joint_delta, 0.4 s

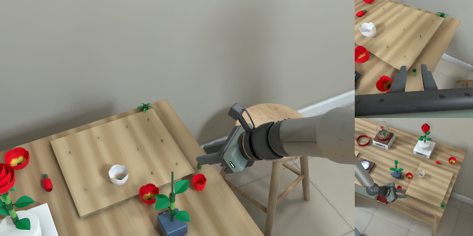R joints 10 52 -53 123 146 41 61, 392 -475 56, 46 -62 -64, -80 -60 0, 28. Torso joints 485. Base. Camera 764 122 849, -32 -64 -69, -90 44 1

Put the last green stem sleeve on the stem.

R516540517476524512499500
